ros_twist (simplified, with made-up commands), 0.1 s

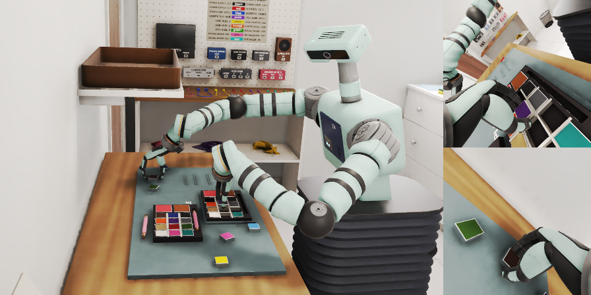R 705 -120 26, 0 0 -100, 98 -18 0, 32, tips 13 15 105, 18 60 106, 3 59 105. L 501 115 38, 2 -1 -100, 1 100 -1, 27, tips 13 -18 105, 18 -58 105, 3 -58 105. Base. Camera 712 1386 626, -15 -94 -31, -99 14 5

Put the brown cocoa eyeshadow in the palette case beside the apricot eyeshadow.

right_twist: {linear: {x: 0.000, y: 0.000, z: 0.000}, angular: {x: 0.00, y: 0.00, z: 0.00}}
right_gripper: {position: 0.013}
right_thumb: {thumb_x: 0.004, thumb_y: 0.016, thumb_z: 0.000}
right_index: {index_x: 0.000, index_y: -0.019, index_z: 0.000}
right_middle: {middle_x: 0.000, middle_y: -0.015, middle_z: 0.000}
left_twist: {linear: {x: 0.000, y: 0.000, z: 0.000}, angular: {x: 0.00, y: 0.00, z: 0.00}}
left_gripper: {position: 0.012}
left_thumb: {thumb_x: 0.000, thumb_y: 0.000, thumb_z: 0.000}
left_index: {index_x: 0.000, index_y: 0.000, index_z: 0.000}
left_middle: {middle_x: 0.000, middle_y: 0.000, middle_z: 0.000}
cmd_vel: {linear: {x: 0.000, y: 0.000}, angular: {z: 0.00}}
